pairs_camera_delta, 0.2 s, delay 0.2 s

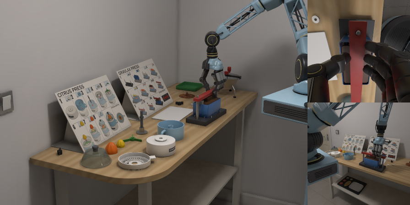R 328 -77 2573, 4 97 26, 84 11 -54, 26, tips 0 -29 176, 30 20 177, 0 20 178, -30 21 178. Base. Camera 813, 0 -96 -28

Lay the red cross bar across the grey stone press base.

position x=+0 y=+7 z=+2 rotation rx=+0.1 ry=+0.0 rz=+0.1 grip=+1 thumb thumb_x=+0 thumb_y=-1 thumb_z=+0 index index_x=+0 index_y=+1 index_z=+0 middle middle_x=+0 middle_y=+1 middle_z=+0 ring ring_x=+0 ring_y=+1 ring_z=+0
